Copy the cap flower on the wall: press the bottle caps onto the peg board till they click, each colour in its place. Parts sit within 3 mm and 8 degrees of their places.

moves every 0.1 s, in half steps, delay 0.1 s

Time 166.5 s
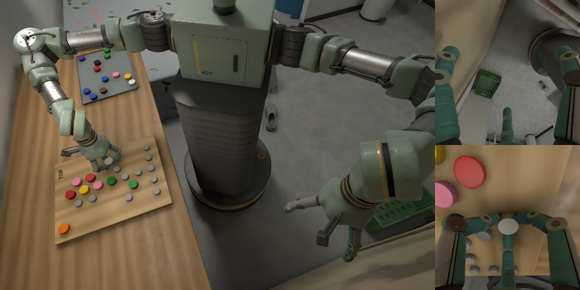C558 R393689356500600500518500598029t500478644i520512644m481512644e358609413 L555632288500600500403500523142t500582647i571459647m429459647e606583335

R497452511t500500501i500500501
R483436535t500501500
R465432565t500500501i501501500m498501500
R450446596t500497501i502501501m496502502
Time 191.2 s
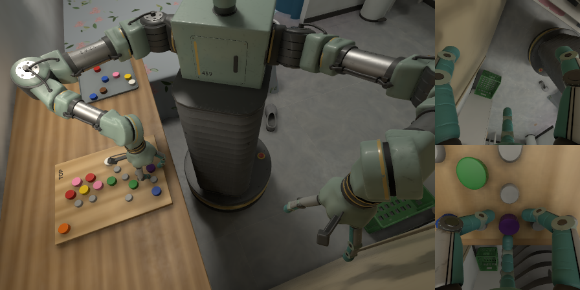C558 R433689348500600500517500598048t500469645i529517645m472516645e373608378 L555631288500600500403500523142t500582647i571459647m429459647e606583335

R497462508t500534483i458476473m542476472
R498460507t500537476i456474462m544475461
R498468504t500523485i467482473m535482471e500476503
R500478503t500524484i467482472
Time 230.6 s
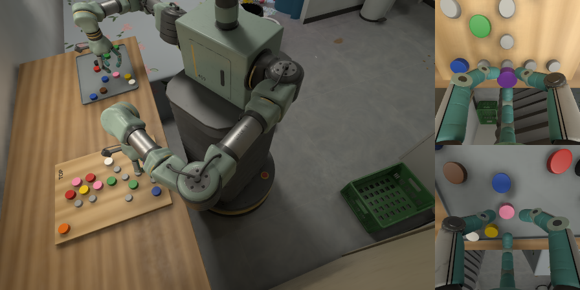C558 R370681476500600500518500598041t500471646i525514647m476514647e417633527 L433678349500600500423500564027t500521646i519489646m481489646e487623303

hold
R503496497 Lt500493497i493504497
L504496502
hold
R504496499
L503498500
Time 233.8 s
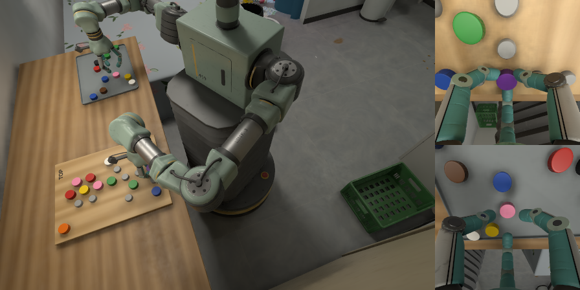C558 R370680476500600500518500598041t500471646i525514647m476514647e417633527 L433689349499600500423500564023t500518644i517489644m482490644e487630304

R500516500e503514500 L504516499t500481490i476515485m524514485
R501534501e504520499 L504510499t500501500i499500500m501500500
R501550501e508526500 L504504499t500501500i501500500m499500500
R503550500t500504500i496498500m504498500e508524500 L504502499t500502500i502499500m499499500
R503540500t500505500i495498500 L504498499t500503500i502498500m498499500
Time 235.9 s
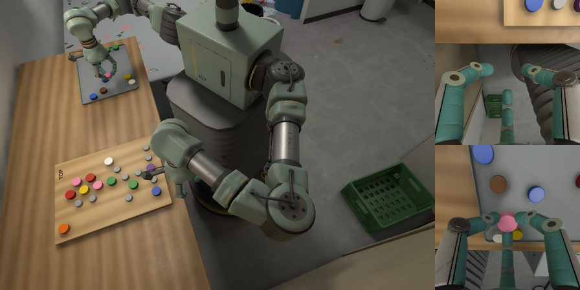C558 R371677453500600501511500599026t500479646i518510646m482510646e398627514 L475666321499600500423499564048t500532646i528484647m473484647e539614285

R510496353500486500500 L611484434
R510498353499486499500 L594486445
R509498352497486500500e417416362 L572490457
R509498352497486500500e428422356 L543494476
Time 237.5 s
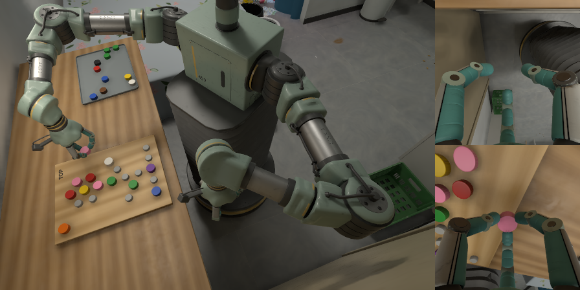C558 R374677355500600501478499598026t500479646i518510646m482510646e374602421 L496664308500600500423500564048t500532646i528484647m473484647e563612288

R509498355499486501500i487494494m510492495
R507498359499486501500
R507500364499486501500
R505502386497488500500
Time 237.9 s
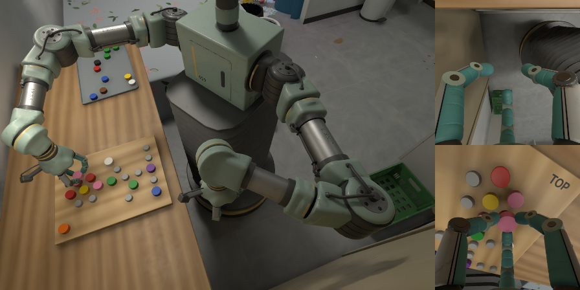C558 R375677334500600501472499596026t500479646i518511646m482510646e382604403 L496664308500600500423500564048t500532646i528484647m473484647e563612288

R504506411
R503504448497496500500i489493494m512494494
R502502476499498501500
hold
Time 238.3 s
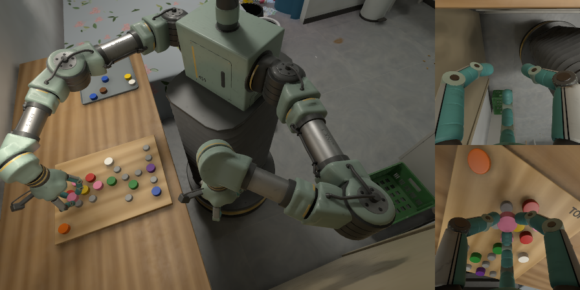C558 R376678317500600500466500594026t500479646i518511646m482510646e395609384 L496664308500600500423500564048t500532646i528484647m473484647e563612288

hold
hold
hold
hold
R500498506
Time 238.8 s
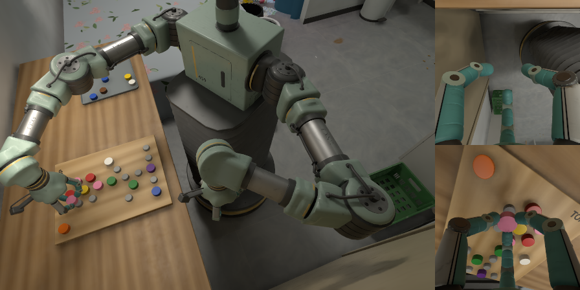C558 R376678316500600500466500594026t500479646i518510646m482510646e396610384 L496664308500600500423500564048t500532646i528484647m473484647e563612288

R500498508 L498498504
R498498510
R500498508
L498496504
hold
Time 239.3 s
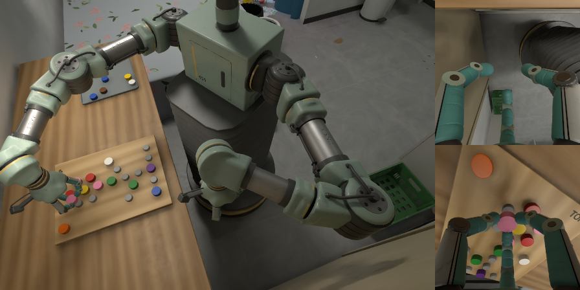C558 R376678317500600500466500594026t500479646i518510646m482510646e395609385 L496664308500600500423500564048t500532646i528484647m473484647e563612288

hold
R501512504
R500526506
R500538506
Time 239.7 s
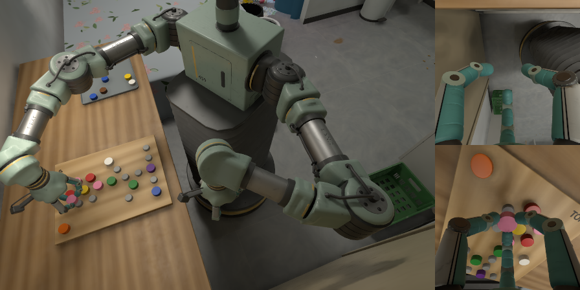C558 R376679317500600500466500594026t500479646i518510646m482510646e395610385 L496664308500600500423500564048t500532646i528484647m473484647e562612287

R500536506
R501532504
R501526504
R501518504
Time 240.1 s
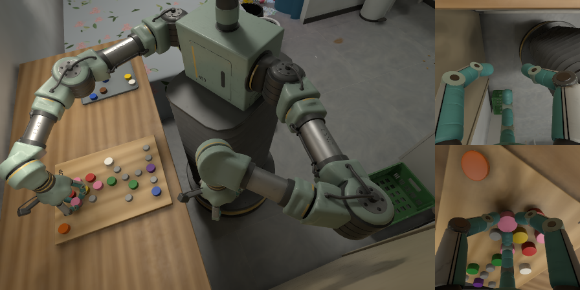C558 R376686317500600500466500594026t500479646i518510646m482510646e395614384 L496664308500600500423500564048t500532646i528484647m473484647e562612287

R501512504
hold
hold
hold
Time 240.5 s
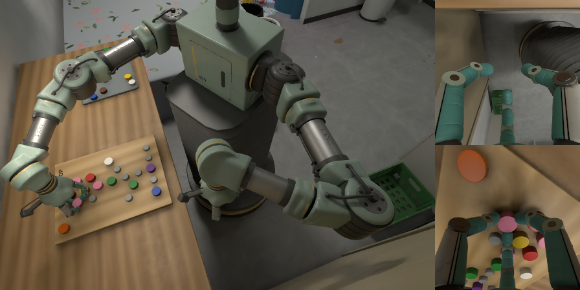C558 R376688317500600500466500594026t500479646i518510646m482510646e395615384 L496663308500600500423500564048t500532646i528484647m473484647e562612287

R501506504t500519490i477486485m522487486
R501510504t500531480i464478470m536479471
R503516506t500537474i458476460m541476461
R503522506
R500528506t500535475m540476462
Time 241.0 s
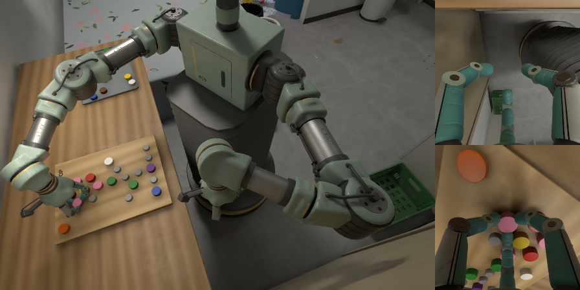C558 R376688317500600500466500594024t500480645i518510645m483510645e395616384 L496663309500600500423500564048t500532646i528484647m473484647e562612287

R500532506i459475461m540476463
R501532507t500534476m541476461
hold
hold
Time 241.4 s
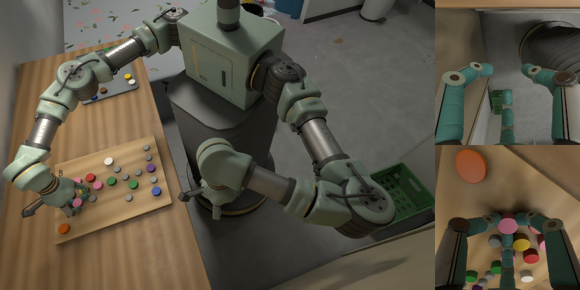C558 R376689317499600499466500594023t500481644i517511644m483510644e395617384 L496663309499600500423500564048t500532646i528484647m473484647e562612287

hold
R501518507t500519490i476485485m524486485
R501508507t500499500i499500500m501500500
R503504506t500499500i501500500m499500500
R501500504t500498500i501501500m498501500
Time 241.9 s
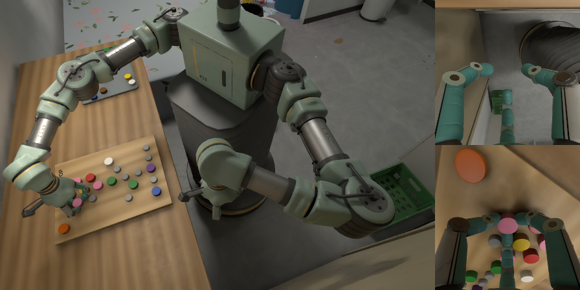C558 R376689317499600500466500594026t500479644i518511645m482510645e395617384 L496664308500600500423500564048t500532646i528484647m473484647e562612287

R501494504t500497500i502501500m498501500
R501488507t500499500i500499500m501500500
R501468507t500499500i501500500m500501500
R498448516
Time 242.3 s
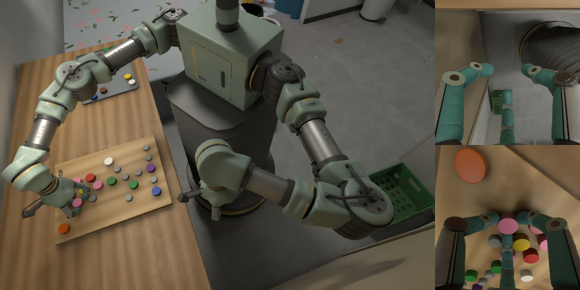C558 R376689317500600500466499594030t500477644i520512645m481511645e395615384 L496664308500600500423500564048t500532646i528484647m473484647e562612287

R494434547t500501500m499500500
R486436584500504500500t500499501i502501501m497501501
R478450620500508500500t500497501i503501501m496502501
R474468639499510499500t500496502i504502502
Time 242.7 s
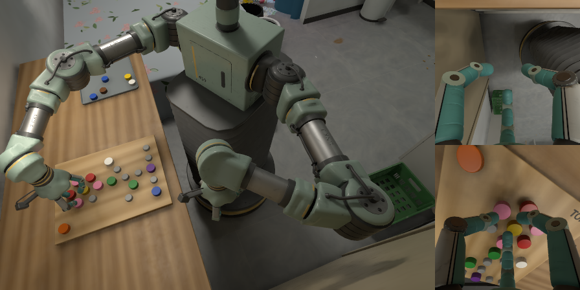C558 R374679324499600500467500594032t500476645i521512645m479512645e386606396 L496664308500600500423500564048t500532646i528484647m473484647e562612287

R474486648499510499500t500496501m497502501
R474494651501510499500
R475498649501512499500
R474498651501512499500
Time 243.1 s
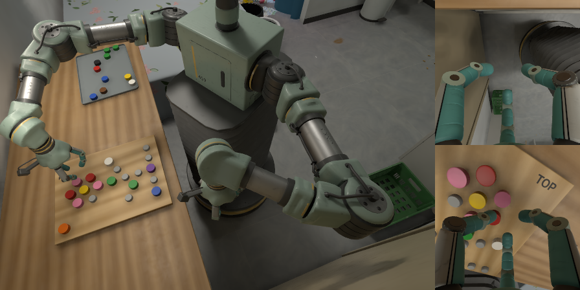C558 R370677348499600500472500596039t500472646i524514647m476514646e375602420 L496663309500600500423500564048t500532646i528484647m473484647e562612287

R474498651500512500500
R474498651500510500500
R475496649501510499500
R475498649501512499500
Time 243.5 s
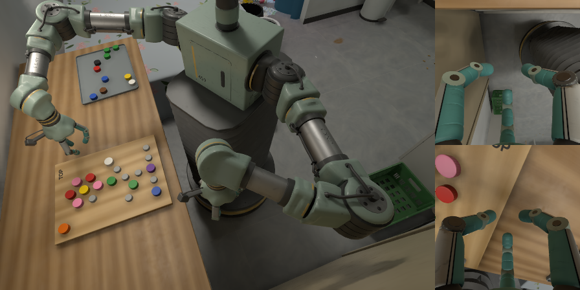C558 R365677372499600499479501598040t500472646i524514647m476514646e370602445 L496663309500600500423500564048t500532646i528484647m473484647e562612287

R474496648501512499500
R474498648501512499500
R474498648500512500500
R474498648500510500500
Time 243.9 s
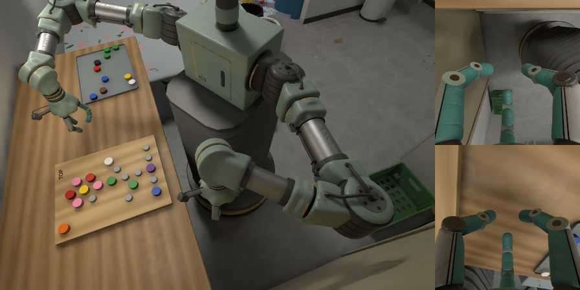C558 R361676396500600500485500599040t500472646i524514647m476514646e372604468 L496663309500600500423500564048t500532646i528484647m473484647e562612287

R474498648501510501500
R474498648503512500500
R476498646503512500500
R474498648501512499500
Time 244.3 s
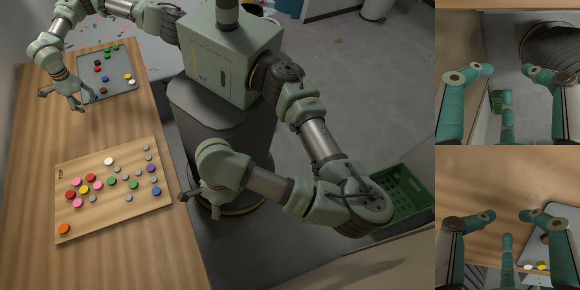C558 R356677421500600500492500600040t500472646i524514647m476514646e379610490 L496663309500600500423500564048t500532646i528484647m473484647e562612287

R474498648500512500500
R474498648500512500500
R476498646501512501500
R476496646503510500500
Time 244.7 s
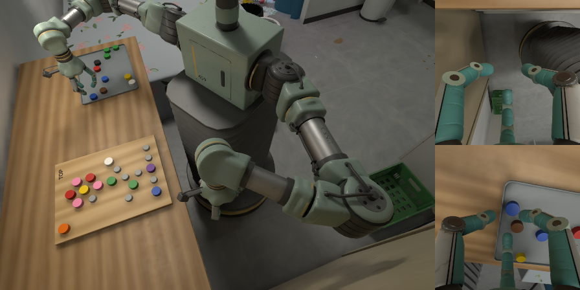C558 R352677445500600499498501600040t500472646i524514647m476514646e390621507 L495663309500600500423500564048t500532646i528484647m473484647e562612287

R476496646503510500500
R474498648503510500500
R476502646501512501500e554528546
R477506639501512501500e546520537
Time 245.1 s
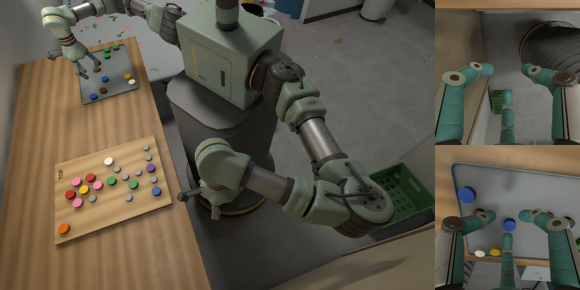C558 R347677469500600500504500600040t500472646i524514647m476514646e400628517 L495663309500600500423500564048t500532646i528484647m473484647e562612287

R481514614501510501500e536518527
R487520583e524514516
R493516548500504500500
hold
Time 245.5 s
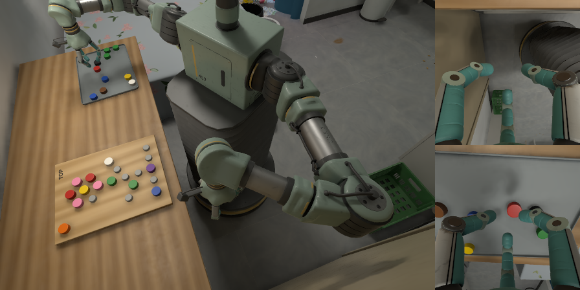C558 R344679486500600500509500600040t500472646i524514647m476514646e405630520 L495663309500600500423500564048t500532646i528484647m473484647e562612287

R501500507
hold
hold
hold
hold
